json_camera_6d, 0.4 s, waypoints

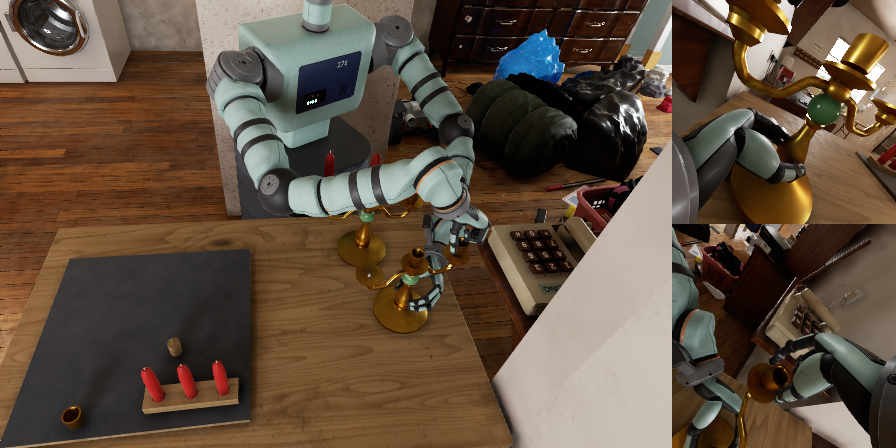R 246 39 836, -6 71 70, 100 5 3, 11, tips -3 22 105, 28 54 106, 5 38 58. L 150 153 908, -86 47 -19, -48 -65 59, 32, tips 13 -15 104, 18 -59 105, 4 -60 105. Base. Camera 790, 7 -70 -71
{"right": {"position": [0.246, 0.039, 0.836], "rotation": [0.013, -0.702, 0.712, 0.998, 0.049, 0.030], "gripper": 0.011, "thumb": [-0.003, 0.022, 0.105], "index": [0.028, 0.054, 0.106], "middle": [0.005, 0.038, 0.058]}, "left": {"position": [0.150, 0.153, 0.908], "rotation": [-0.155, -0.597, -0.787, -0.483, -0.649, 0.588], "gripper": 0.032, "thumb": [0.013, -0.015, 0.104], "index": [0.018, -0.059, 0.105], "middle": [0.004, -0.060, 0.105]}, "base": [0.000, 0.000, 0.000]}

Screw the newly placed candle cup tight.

{"right": {"position": [0.246, 0.040, 0.836], "rotation": [0.013, -0.702, 0.712, 0.998, 0.049, 0.031], "gripper": 0.000, "thumb": [0.006, 0.031, 0.105], "index": [0.022, 0.043, 0.104], "middle": [0.005, 0.038, 0.057]}, "left": {"position": [0.150, 0.153, 0.908], "rotation": [-0.157, -0.597, -0.787, -0.482, -0.649, 0.588], "gripper": 0.017, "thumb": [0.014, -0.036, 0.099], "index": [0.017, -0.047, 0.102], "middle": [0.004, -0.052, 0.103]}, "base": [0.000, 0.000, 0.000]}
